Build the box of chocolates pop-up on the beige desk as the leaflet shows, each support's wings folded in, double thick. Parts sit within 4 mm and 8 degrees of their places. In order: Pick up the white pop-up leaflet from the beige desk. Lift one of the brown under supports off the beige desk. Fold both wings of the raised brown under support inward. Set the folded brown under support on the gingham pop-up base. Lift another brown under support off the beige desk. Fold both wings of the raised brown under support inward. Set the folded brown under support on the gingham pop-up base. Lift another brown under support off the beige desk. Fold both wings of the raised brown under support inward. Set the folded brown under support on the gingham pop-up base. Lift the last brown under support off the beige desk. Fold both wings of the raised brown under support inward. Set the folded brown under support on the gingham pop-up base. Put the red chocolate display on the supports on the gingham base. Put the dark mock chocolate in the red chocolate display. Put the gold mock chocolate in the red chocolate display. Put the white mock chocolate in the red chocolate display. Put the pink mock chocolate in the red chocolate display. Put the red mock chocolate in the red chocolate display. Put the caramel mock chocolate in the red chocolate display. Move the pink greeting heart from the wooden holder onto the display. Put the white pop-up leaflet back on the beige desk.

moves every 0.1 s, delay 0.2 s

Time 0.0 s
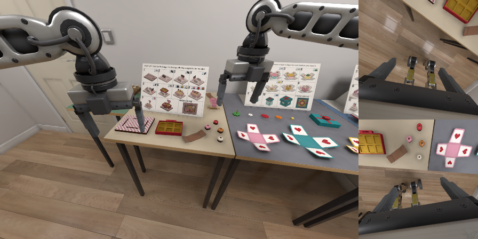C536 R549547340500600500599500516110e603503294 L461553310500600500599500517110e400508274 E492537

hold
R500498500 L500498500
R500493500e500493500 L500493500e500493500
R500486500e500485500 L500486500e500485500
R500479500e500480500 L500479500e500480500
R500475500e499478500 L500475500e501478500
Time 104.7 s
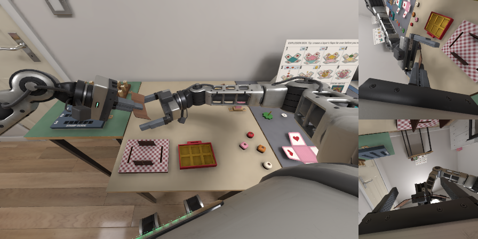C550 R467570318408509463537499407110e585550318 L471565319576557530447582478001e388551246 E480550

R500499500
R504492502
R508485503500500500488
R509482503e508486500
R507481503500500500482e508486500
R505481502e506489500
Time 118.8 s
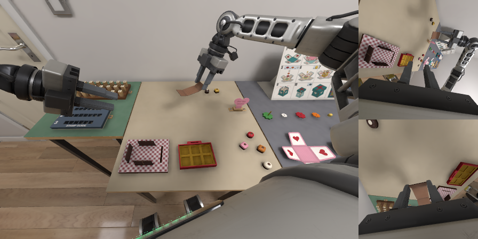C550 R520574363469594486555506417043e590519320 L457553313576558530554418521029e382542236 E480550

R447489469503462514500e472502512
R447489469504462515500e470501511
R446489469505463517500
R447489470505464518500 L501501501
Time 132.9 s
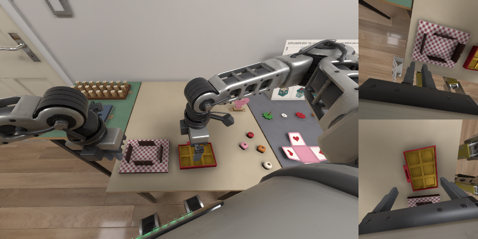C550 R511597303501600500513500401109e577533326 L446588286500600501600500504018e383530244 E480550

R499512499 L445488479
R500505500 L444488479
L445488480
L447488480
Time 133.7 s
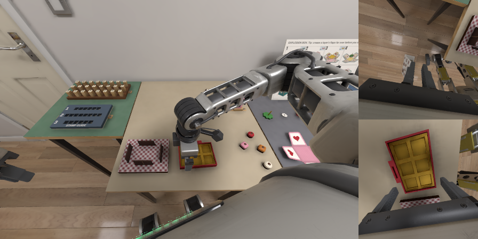C550 R508604300500600500510500401109e574537326 L402578268500600501600500504018e378526199 E480550

hold
hold
hold
hold
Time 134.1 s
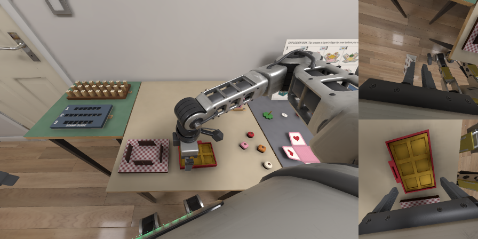C550 R508604300500600500510500401109e574537326 L399577267500600500600500504018e379526197 E480550

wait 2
R500505500
R499510500
R499514500500499500500
R499515500
R499513500
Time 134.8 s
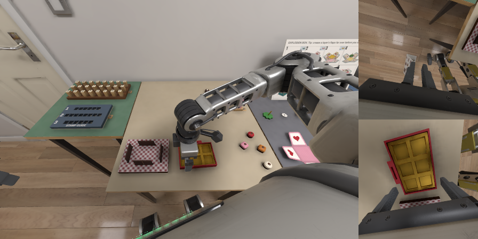C550 R508606300500600500510500401109e574538326 L399577267500600500600500504018e379526197 E480550

R500508500
R500504500
R500501500
hold
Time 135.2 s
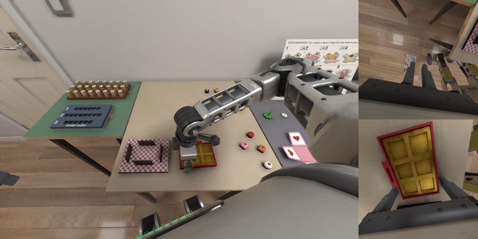C550 R508612300500600500511500401109e573541326 L399577267500600500600500504018e379526197 E480550

R500499500500500500482
hold
R500500500
hold
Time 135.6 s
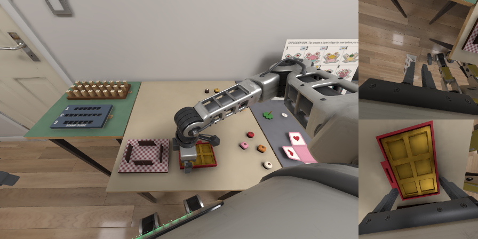C550 R508612300500600500511500401093e573541326 L399577267500600500600500504018e379526197 E480550

R500499500
R500496500
R500490500
R500482500
R499476500
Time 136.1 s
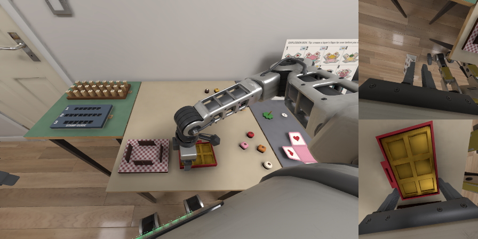C550 R508611300500600500511500401093e573540326 L399577267500600500600500504018e379526197 E480550

R495474500
R488477500
R474484501500501500500
R461492502500502500500
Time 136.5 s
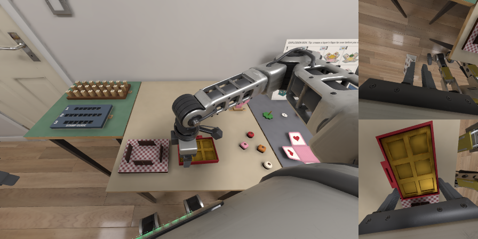C550 R506601300500600500511500401093e573536327 L399577267500600500600500504018e379526197 E480550

R453498501500502499500e449499506
R449500501500502500500e447501502
R447501501500502500500e448503498
R447502501500502500500e451503495
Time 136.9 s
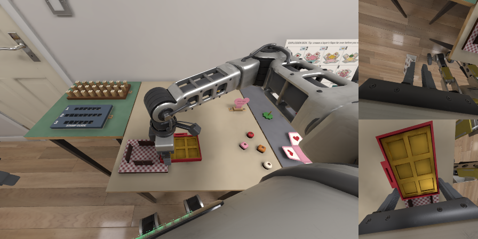C550 R489598300501600500509500400093e557535329 L399578267500600500600500504018e379526197 E480550

R448501501500502501500
R452501501500502501500
R464501501
R477500501501501501500
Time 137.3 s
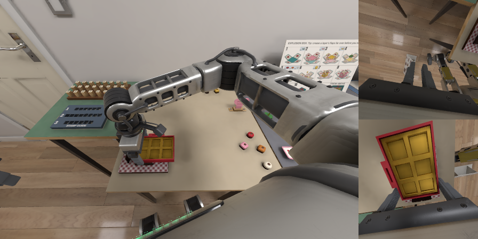C550 R467598300501600500506500400093e535536326 L399578267500600500600500504018e379526198 E480550

R489500501
hold
R500500501
hold
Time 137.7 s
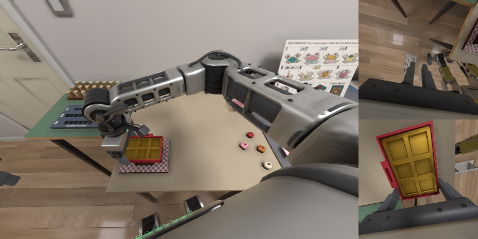C550 R458599300500600500504500400093e526537323 L399578267500600500600500504018e379526198 E480550

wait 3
R500501501
R500503501499499500500
R500504500
R501504500
R500505500
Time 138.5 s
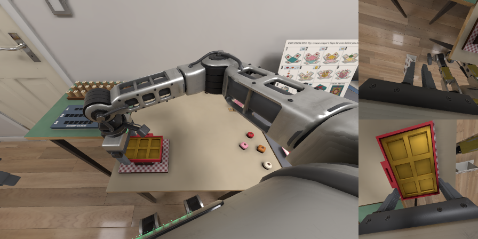C550 R458599300500600500505500400093e526537323 L399578267500600500600500504018e379526197 E480550

R500505500
R500505500
R500505500
hold
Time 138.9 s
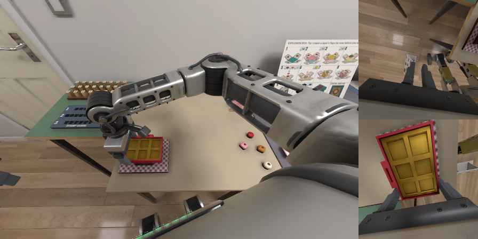C550 R458601300500600500505500400093e526538323 L399578267500600500600500504018e379526197 E480550

hold
hold
hold
hold
R500501500500500500515
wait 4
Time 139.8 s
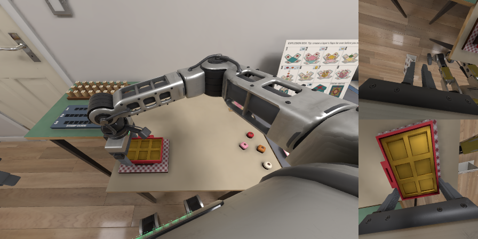C550 R458602300500600500505500400093e526538323 L399578267500600500600500504018e379526198 E480550

hold
hold
hold
R500496499
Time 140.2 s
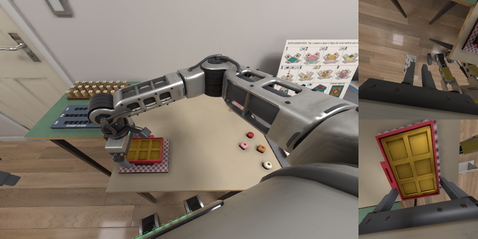C550 R458603300500600500505500400108e526539323 L399578267500600500600500504018e379526197 E480550

R500491499
R500482500
R501473501
R505470506501502500496
R511474514501506500500
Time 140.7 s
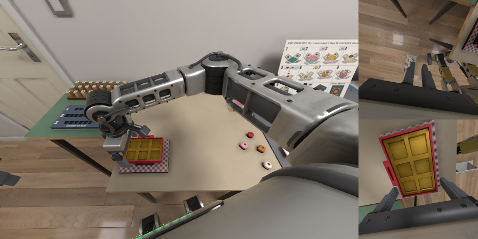C550 R458597300500600500505500400108e526535323 L399578267500600500600500504018e379526197 E480550

R520482524502511500495
R529491535503515500500
R534497542503518500493
R537500544503519501500
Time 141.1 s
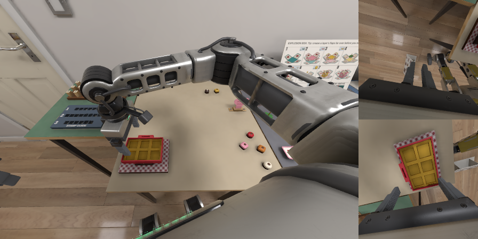C550 R463588306500600502496502400099e532531326 L399578267500600500600500504018e379526197 E480550

R537501544504519501494
R537500544504519501500
R537500545504519501494
R537500545504519502500
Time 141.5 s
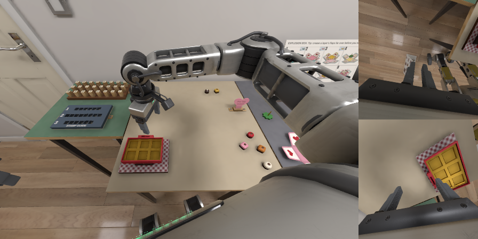C550 R478587325499600507469506405086e549529329 L399578267500600500600500504018e379526197 E480550

R537500545504519502493
R537500544504519502500
R537500544504519503494
R537500544504519503500
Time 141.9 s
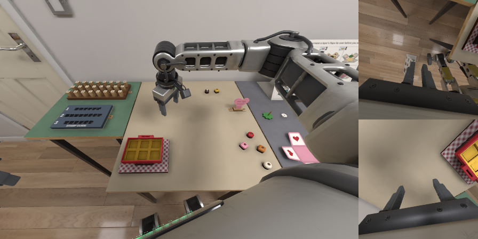C550 R493587345499599513443510418073e565529329 L399578267500600500600500504018e379526197 E480550

R537500545504519503494
R536500545504518503500
R537500544504518504494
R537500544504519504500e511497496
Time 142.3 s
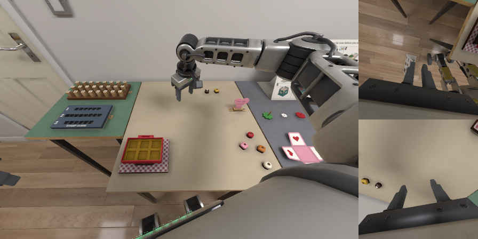C550 R509587365499598518422511439061e576530327 L399578267500600500600500504018e379526197 E480550

R537499545504519504494
R536499545504519505500
R536500544504518505493
R536501543504517505500
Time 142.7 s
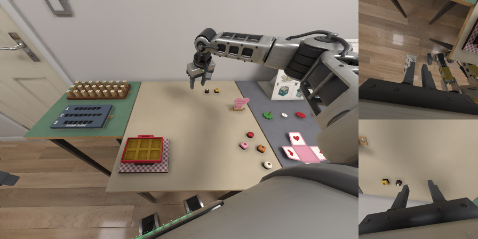C550 R524586385499597524407508464049e580529325 L399577267500600500600500504018e379526197 E480550

R530506537504515504500
R523514528503512503500
R514523518502507502500
R505531508501503501500
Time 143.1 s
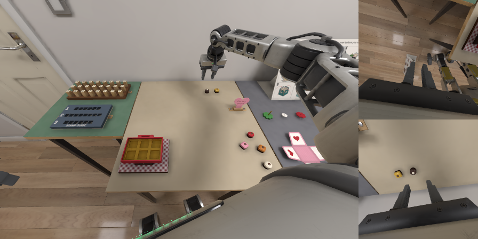C550 R539587403498596529401502489042e578530326 L399577267500600500600500504018e379526197 E480550

R500530502501501500497
R500522500
R500513499
hold
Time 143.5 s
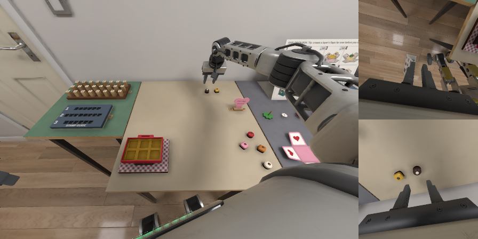C550 R543599408499595530400500496039e574536326 L399577267500600500600500504018e379526197 E480550

hold
hold
hold
hold
hold
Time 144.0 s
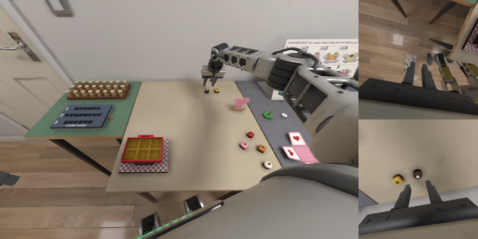C550 R543602408499595531400500496039e573537326 L399577267500600500600500504018e379526197 E480550

hold
R499504500
R498509499
R498513499
R499514500
R500512500
R500508499
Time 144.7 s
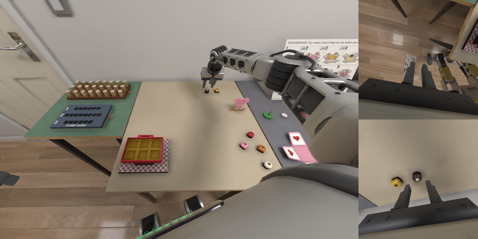C550 R542606407499595531400500496039e572540326 L399577267500600500600500504018e379526197 E480550

R499504500
R500501500500500500484
R500500500
hold
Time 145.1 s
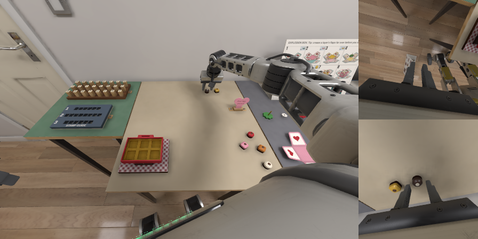C550 R542609407499595531400500496039e571541326 L399577267500600500600500504018e379526197 E480550

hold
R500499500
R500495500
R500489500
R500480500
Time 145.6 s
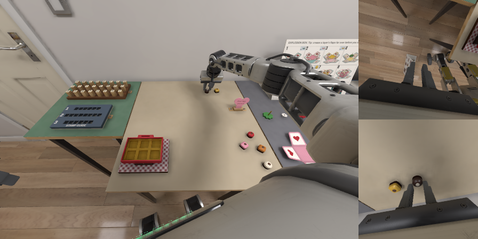C550 R542609407499595531400500496025e571541326 L399577267500600500600500504018e379526197 E480550

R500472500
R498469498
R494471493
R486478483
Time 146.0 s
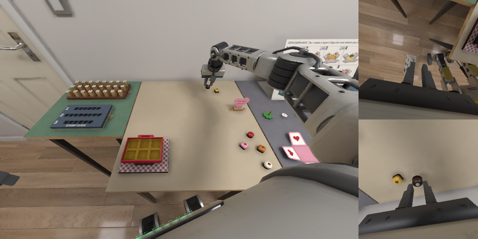C550 R542599407499595531400500496026e574537326 L399577267500600500600500504018e379526197 E480550

R476487473
R467494464
R462498458
R460500455
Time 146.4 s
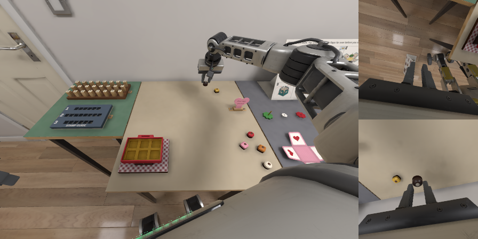C550 R532591396499595531400500496025e580532325 L399577267500600500600500504018e379526197 E480550

R460500455
R460500455e492498503
R460500455e487497505
R460500455
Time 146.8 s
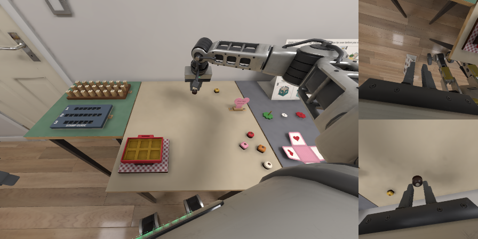C550 R518591379499595531400500496025e581532325 L399577267500600500600500504018e379526198 E480550

R460500455
R460499456
R460500455
R460500455
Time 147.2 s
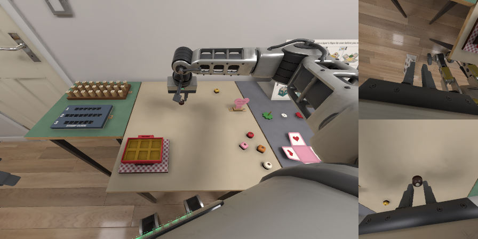C550 R501591358499595531400500496025e573532327 L399578267500600500600500504018e379526197 E480550

R460500456
R460499456e458500503
R460499455
R461500455
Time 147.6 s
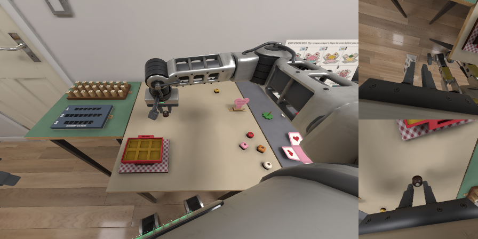C550 R484591339499595531400500496025e559534329 L399578267500600500600500504018e379526197 E480550

R461500456
R462500458
R465500460
R473500470
